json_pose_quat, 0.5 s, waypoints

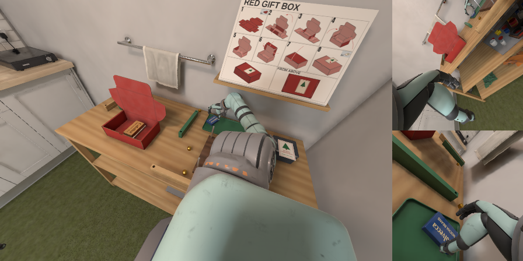R 195 -748 57, 1 -10 -100, 93 -35 4, 66, tips 13 0 104, 17 78 106, 3 78 105. L 481 132 122, 19 -7 -98, -28 95 -12, 63, tips 12 -2 104, 18 -77 106, 3 -78 105. Base. Head -66 44. Camera 67 -76 595, 23 -66 -72, -91 -41 8
{"right": {"position": [0.195, -0.748, 0.057], "rotation": [0.042, 0.822, 0.567, -0.026], "gripper": 0.066, "thumb": [0.013, 0.000, 0.104], "index": [0.017, 0.078, 0.106], "middle": [0.003, 0.078, 0.105]}, "left": {"position": [0.481, 0.132, 0.122], "rotation": [0.092, -0.145, 0.984, -0.049], "gripper": 0.063, "thumb": [0.012, -0.002, 0.104], "index": [0.018, -0.077, 0.106], "middle": [0.003, -0.078, 0.105]}, "base": [0.000, 0.000, 0.000], "head": [-1.152, 0.770]}

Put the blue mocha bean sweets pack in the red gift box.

{"right": {"position": [0.189, -0.760, 0.018], "rotation": [0.024, 0.822, 0.568, -0.035], "gripper": 0.059, "thumb": [0.013, 0.007, 0.105], "index": [0.018, 0.075, 0.106], "middle": [0.003, 0.075, 0.105]}, "left": {"position": [0.482, 0.131, 0.122], "thumb": [0.013, -0.001, 0.104], "index": [0.018, -0.078, 0.106]}, "head": [-1.150, 0.770]}
